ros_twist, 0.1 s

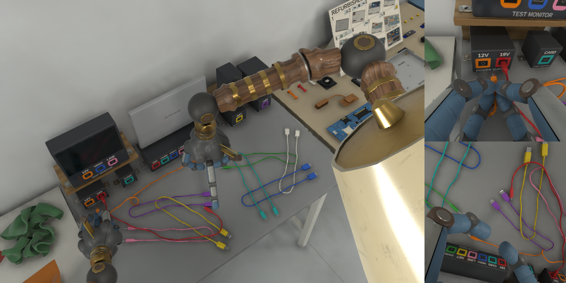R 658 -45 198, 0 0 -100, 43 90 0, 23, tips 0 -22 163, 146 0 157, 0 21 163, -143 0 161. L 782 325 60, 87 -20 -44, 20 -68 70, 6, tips 0 12 179, 13 0 179, 1 -13 179, -13 1 179. Base. Camera 88 262 1184, 52 -30 -80, -55 -83 -5

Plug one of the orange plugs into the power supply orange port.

right_twist: {linear: {x: 0.002, y: 0.004, z: -0.001}, angular: {x: 0.00, y: 0.00, z: 0.00}}
right_gripper: {position: 0.024}
right_thumb: {thumb_x: 0.000, thumb_y: 0.000, thumb_z: 0.000}
right_index: {index_x: 0.000, index_y: 0.000, index_z: 0.000}
right_middle: {middle_x: 0.000, middle_y: 0.000, middle_z: 0.000}
right_ring: {ring_x: 0.000, ring_y: 0.000, ring_z: 0.000}
left_twist: {linear: {x: 0.074, y: 0.022, z: -0.053}, angular: {x: 0.18, y: -0.02, z: 0.06}}
left_gripper: {position: 0.000}
left_thumb: {thumb_x: 0.000, thumb_y: 0.000, thumb_z: 0.000}
left_index: {index_x: 0.000, index_y: 0.000, index_z: 0.000}
left_middle: {middle_x: -0.012, middle_y: 0.004, middle_z: -0.008}
left_ring: {ring_x: 0.000, ring_y: 0.000, ring_z: 0.000}
cmd_vel: {linear: {x: 0.000, y: 0.000}, angular: {z: 0.00}}
